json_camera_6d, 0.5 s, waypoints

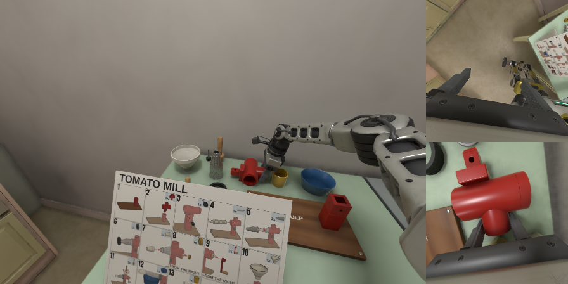R 206 137 719, -25 81 54, 23 -49 84, 50. L -469 11 -70, 0 86 50, 89 -23 39, 110. Base. Head -27 30. Camera 505, 0 -87 -50
{"right": {"position": [0.206, 0.137, 0.719], "rotation": [-0.942, -0.332, 0.059, 0.226, -0.491, 0.842], "gripper": 0.050}, "left": {"position": [-0.469, 0.011, -0.070], "rotation": [-0.450, -0.448, 0.772, 0.893, -0.226, 0.389], "gripper": 0.110}, "base": [0.000, 0.000, 0.000], "head": [-0.466, 0.526]}

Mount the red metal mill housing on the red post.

{"right": {"position": [0.202, 0.119, 0.713], "rotation": [-0.986, -0.129, 0.106, 0.158, -0.499, 0.852], "gripper": 0.040}, "left": {"position": [-0.469, 0.011, -0.070], "rotation": [-0.450, -0.448, 0.773, 0.893, -0.226, 0.389], "gripper": 0.110}, "base": [0.000, 0.000, 0.000], "head": [-0.464, 0.525]}
